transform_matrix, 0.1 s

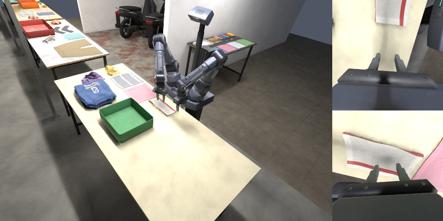R 349 -8 72, -6 4 -100, 34 -94 -6, 50. L 352 235 135, -7 0 -100, -100 0 7, 41. Base. Camera 1209 974 1045, -53 -55 -64, -76 64 8
right matrix: 0.937 0.343 -0.061 0.349 0.346 -0.937 0.041 -0.008 -0.043 -0.060 -0.997 0.072; gripper: 0.050
left matrix: -0.001 -0.998 -0.068 0.352 -1.000 0.001 0.001 0.235 -0.001 0.068 -0.998 0.135; gripper: 0.041
base: 0.000 0.000 0.000

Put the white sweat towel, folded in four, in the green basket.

right matrix: 0.981 0.193 -0.030 0.341 0.194 -0.980 0.030 0.003 -0.023 -0.035 -0.999 0.067; gripper: 0.054
left matrix: -0.001 -0.999 -0.034 0.346 -1.000 0.001 0.001 0.249 -0.001 0.034 -0.999 0.140
